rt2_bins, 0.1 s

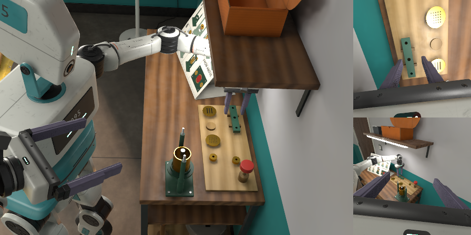R 330 -170 534, 46 85 -27, 87 -49 -7, 128. L 519 515 81, 0 -1 -100, -92 -39 1, 55. Base. Camera 624 -578 1154, -21 65 -73, 93 37 7

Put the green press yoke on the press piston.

0 128 128 128 128 128 128 0 128 129 127 128 128 128 145 128 128 128
